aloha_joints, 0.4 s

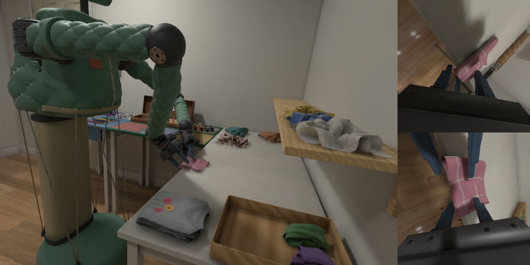R joints 93 4 -143 122 -164 76 60, 578 61 789, 71 16 -68, 70 -5 72, 47. L joints 29 60 -68 124 -138 29 116, 577 138 795, 41 -66 -63, 57 -35 75, 52. Torso joints 748. Base. Camera 931 -850 1213, -29 92 -25, 94 32 8
[0.514, 1.040, -1.180, 2.166, -2.416, 0.506, 2.016, 0.47, 1.628, 0.075, -2.490, 2.125, -2.861, 1.327, 1.051, 0.42, 0.748, 0.000, 0.000, 0.000]

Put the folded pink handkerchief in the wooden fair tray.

[0.520, 1.039, -1.183, 2.160, -2.400, 0.504, 2.006, 0.26, 1.633, 0.073, -2.490, 2.123, -2.856, 1.320, 1.052, 0.19, 0.751, 0.000, 0.000, 0.000]
